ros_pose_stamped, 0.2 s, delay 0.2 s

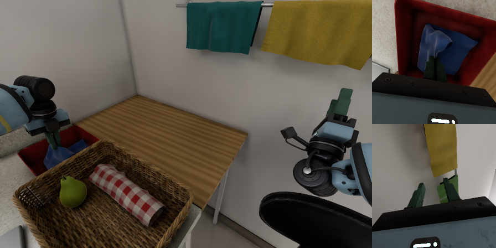R 604 -301 1205, 72 -32 61, -55 26 79, 45. L 524 550 990, -12 6 -99, 90 -41 -14, 4. Base. Head 10 35. Camera 169 15 1391, 81 14 -57, 17 -99 0
right_pose: {position: {x: 0.6037, y: -0.3009, z: 1.2047}, orientation: {x: 0.368, y: 0.241, z: 0.484, w: 0.757}}
right_gripper: {position: 0.0448}
left_pose: {position: {x: 0.5243, y: 0.5498, z: 0.9899}, orientation: {x: -0.839, y: -0.539, z: 0.037, w: 0.057}}
left_gripper: {position: 0.0038}
base: {forward: 0.0000, left: 0.0000, turn_left: 0.000}
head: {pan: 0.173, tilt: 0.610}

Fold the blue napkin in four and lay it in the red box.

right_pose: {position: {x: 0.6036, y: -0.3007, z: 1.2050}, orientation: {x: 0.368, y: 0.241, z: 0.484, w: 0.757}}
left_pose: {position: {x: 0.5298, y: 0.5476, z: 0.9850}, orientation: {x: -0.839, y: -0.539, z: 0.037, w: 0.058}}
left_gripper: {position: 0.0018}
head: {pan: 0.172, tilt: 0.607}
